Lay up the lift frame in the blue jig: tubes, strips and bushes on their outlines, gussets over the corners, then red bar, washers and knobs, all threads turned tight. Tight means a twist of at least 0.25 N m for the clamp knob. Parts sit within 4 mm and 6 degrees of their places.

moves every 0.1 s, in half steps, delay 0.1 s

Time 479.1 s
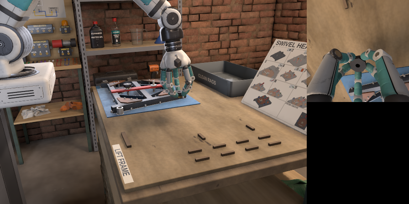C520 R522574475511599495434511574033t500477646i523493646m515520646r486520646l477493646e435449464

R471498596504458503500
R471498596504460503500
R469498596504460503500
R471500596504460501500
R472498594504458501500
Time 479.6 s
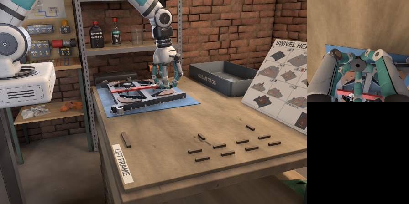C520 R514574503510600501410508543032t500477646i523493646m515520646r486520646l477493646e433449473

R472498594504458501500
R471498596504460501500
R472498594504460499500m478465469r521466471l536513473
R473500590504462499500
R473500589504462499500
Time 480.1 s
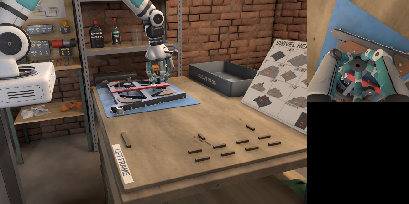C520 R507574527508599506401508509032t500477646i523493646m515520646r486520646l477493646e431450481

R473502587504462499500
R474504583504464499500
R477506577502468498500
R482512560502474498500
R486514540504482499500
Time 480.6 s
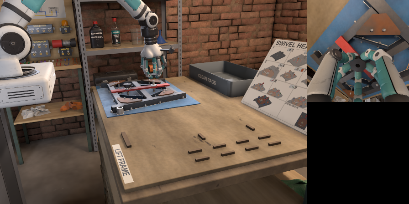C520 R500576551506599511403509475032t500477646i523493646m515520646r486520646l477493646e431454491

R493508517502492498500i464515472l536514473
hold
hold
R498498498502500500500
hold
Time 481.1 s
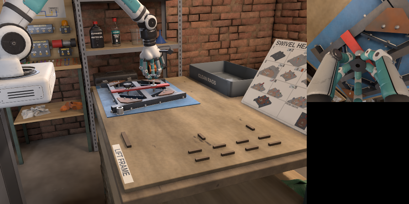C520 R499578555506599512405510470033t500477646i523493646m515520646r486520646l477493646e432456493

R498502498
R500510498
R500514498502500500500
R500514498
R498514498i465516472m478465468l535514474
